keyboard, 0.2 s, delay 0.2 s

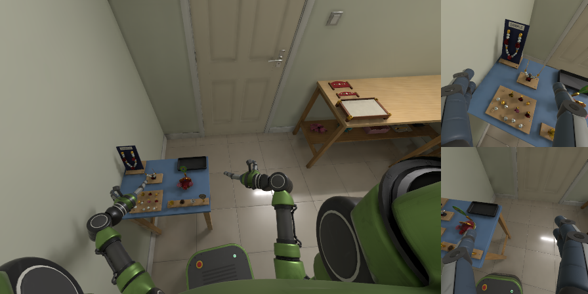R 99 749 392, -26 64 72, 94 0 34, 126, tips 0 -75 146, 12 74 147, -12 74 147. L -437 803 316, -32 58 75, 92 0 40, 126, tips 0 75 145, 12 -74 147, -12 -74 147. Base. Head -12 55. Camera 1025, 0 82 57, 100 0 0

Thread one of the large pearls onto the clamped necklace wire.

B 2 17 -2.3
